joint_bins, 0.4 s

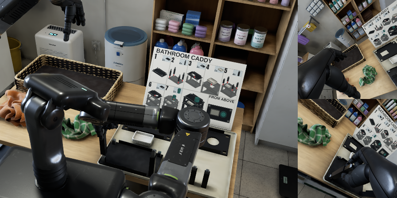R joints 93 11 -89 107 55 -97 98, 436 47 156, 0 -1 -100, 100 -7 0, 4, tips 15 33 124, 16 60 125, 7 45 63, -10 43 56, -22 41 51. L joints 129 28 -74 74 86 -105 45, 489 156 524, 0 0 -100, -100 0 0, 96, tips 15 12 123, 21 -106 124, 4 -106 125, -13 -107 122, -28 -104 102. Torso joints 311. Base. Camera -421 -273 996, 79 15 -59, 23 -97 6

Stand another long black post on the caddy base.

126 127 126 127 126 129 129 0 128 128 128 128 128 128 128 128 128 128 128 128 128 128 128 128 128 128 128 128 128 128 255 128 128 128 128 128 128 128 128 128 128 128 128 128 128 128 128 128 128 128
